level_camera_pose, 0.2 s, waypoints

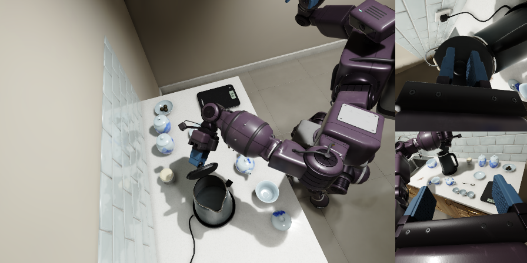R 353 522 952, -72 10 -68, -68 5 73, 94. L -94 690 329, -40 54 -74, 50 81 32, 23. Camera 981, -11 83 54, 99 13 0
R588631488428510432432505573094 L476672332460554426550581532023

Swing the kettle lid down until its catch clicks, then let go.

R588630488 L477672331458557429549580535000
